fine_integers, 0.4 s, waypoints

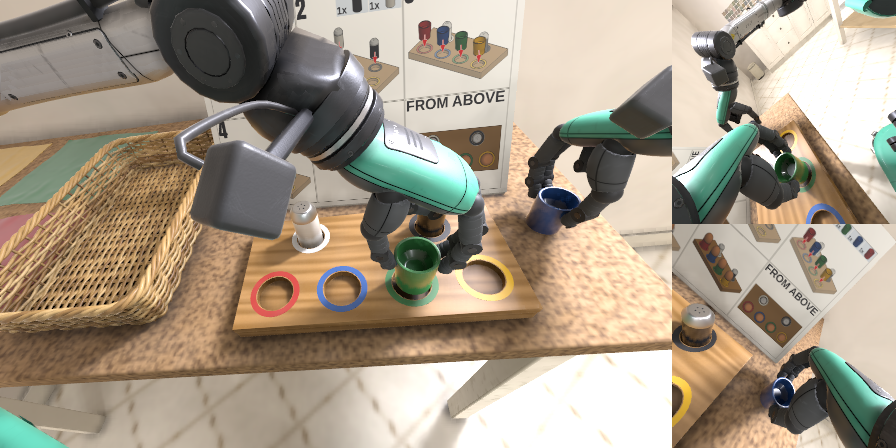R 544 -121 841, 0 1 -100, 91 41 0, 36, tips 15 19 124, 23 70 125, 7 71 125, -10 43 56, -22 42 51. L 404 27 873, 1 -1 -100, -30 95 -1, 36, tips 16 -20 124, 24 -71 126, 6 -71 125, -10 -43 56, -22 -42 51. Base. Head 19 28. Camera 245 30 1094, 61 29 -74, 30 -95 -12
54370,-12112,84105,-16999,-26358,-50,3642,1512,1939,12409,2342,7020,12511,651,7143,12547,-1021,4290,5555,-2203,4217,5086,40382,2676,87285,-4717,31016,-145,3575,1586,-2023,12427,2428,-7118,12556,642,-7079,12517,-1000,-4259,5569,-2187,-4171,5058,0,0,0,3330,4818

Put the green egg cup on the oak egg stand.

54371,-12113,84104,-17000,-26355,-48,2165,1551,2832,12258,2324,6677,12454,641,6713,12427,-1034,4316,5522,-2163,4214,5087,40530,2767,86403,-4717,31018,-140,2098,1720,-3419,12136,2325,-6375,12387,629,-6518,12336,-1012,-4281,5548,-2136,-4143,5079,0,0,0,3330,4818
